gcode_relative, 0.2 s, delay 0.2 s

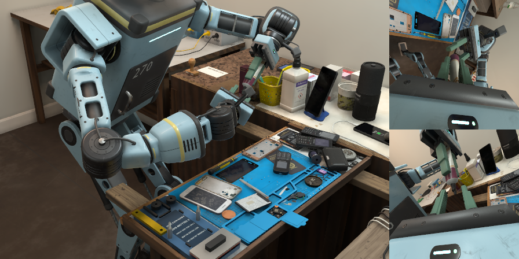R 427 4 986, -18 98 -1, 88 16 -44, 35. L 437 45 1020, -11 -77 -63, -6 -63 78, 21. Base. Camera 945 -1145 1535, -45 76 -47, 86 51 0

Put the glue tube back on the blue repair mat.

T1 G91 G1 X2.1 Y1.3 Z3.5 A-2.4 B-8.3 C-4.1 S37.9
T2 G91 G1 X0.0 Y0.0 Z0.0 A0.0 B0.0 C0.0 S16.0
